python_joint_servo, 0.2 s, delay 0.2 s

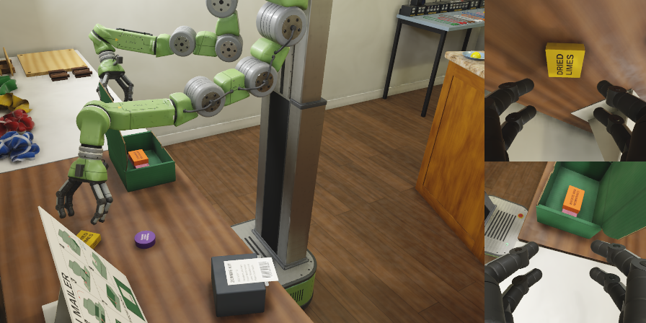R joints 30 -9 91 16 102 -153 25, 475 -260 165, 0 64 -77, 94 27 22, 59, tips 18 -38 147, 18 38 147, -18 38 146, -18 -37 147. L joints 2 28 38 29 7 -90 -16, 716 300 93, 31 34 -88, -74 68 0, 72, tips 18 44 146, 18 -44 146, -18 -44 147, -18 44 146. Torso joints 723. Base. Camera 798 1304 800, -41 -76 -50, -89 46 3
right.servo_j([0.517, -0.161, 1.586, 0.282, 1.786, -2.674, 0.443])
right.gripper.move(0.059)
right.move_thumb(0.018, -0.038, 0.147)
right.move_index(0.018, 0.038, 0.147)
right.move_middle(-0.018, 0.038, 0.146)
right.move_ring(-0.018, -0.037, 0.147)
left.servo_j([0.030, 0.487, 0.672, 0.502, 0.114, -1.576, -0.276])
left.gripper.move(0.072)
left.move_thumb(0.018, 0.044, 0.146)
left.move_index(0.018, -0.044, 0.146)
left.move_middle(-0.018, -0.044, 0.147)
left.move_ring(-0.018, 0.044, 0.146)
torso.move(0.723)
base.move(0.000, 0.000, 0.000)

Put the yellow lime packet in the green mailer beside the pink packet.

right.servo_j([0.516, -0.159, 1.581, 0.285, 1.784, -2.671, 0.441])
right.gripper.move(0.060)
right.move_middle(-0.018, 0.038, 0.147)
right.move_ring(-0.018, -0.038, 0.147)
left.servo_j([0.053, 0.619, 0.479, 0.421, 0.037, -1.397, -0.315])
left.gripper.move(0.073)
